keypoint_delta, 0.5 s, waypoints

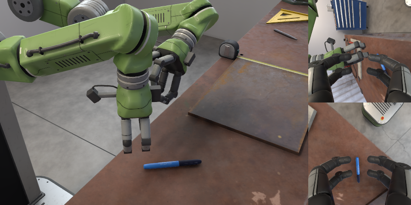R -40 471 512, 0 100 0, -10 0 99, 34, tips 18 -25 131, 18 25 131, -18 25 131, -18 -25 131. L -11 406 594, -50 45 -74, 29 89 34, 34, tips 18 25 130, 18 -25 130, -18 -25 131, -18 25 130. Camera 555, 0 59 81, 100 0 0

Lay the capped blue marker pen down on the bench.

done
